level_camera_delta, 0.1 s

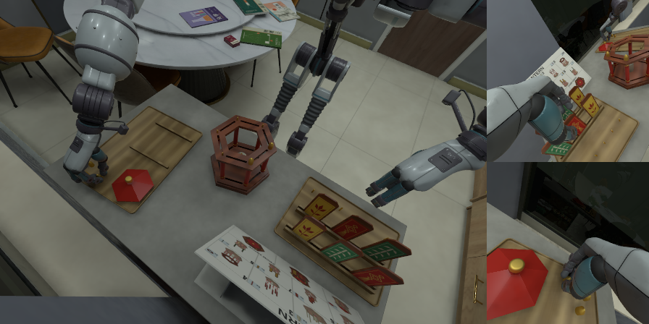R -418 676 346, -1 100 0, -58 0 -81, 4, tips 22 46 153, 34 68 154, 9 73 154. L 386 450 221, -1 100 0, 86 0 51, 40, tips 22 -28 153, 34 -88 155, 9 -88 154. Base. Camera 704, 8 85 53, 100 -9 0

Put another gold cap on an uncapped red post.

R500494500500500500496t500504499i499499500m500497499 L500500500500500500501t500501500i500500500m500500501 B500500500
